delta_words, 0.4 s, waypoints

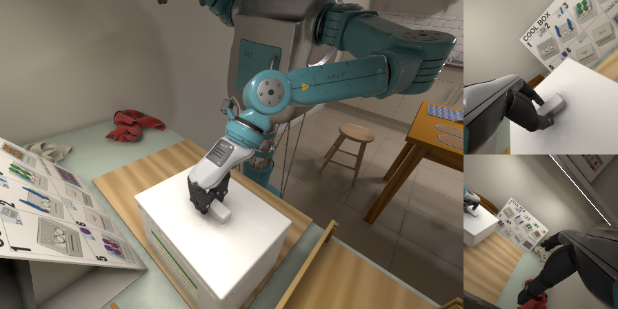R -125 6 682, 0 100 0, -75 0 -66, 96, tips 15 -12 123, 21 106 124, 4 106 125. L -17 314 269, 1 100 1, 69 -2 72, 15, tips 15 -23 125, 16 -61 126, 7 -45 62. Camera 501, 4 59 81, 100 -8 0

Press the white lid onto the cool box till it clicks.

L right 3 up 27 away 4 open 20t500514499i500481499m500501506
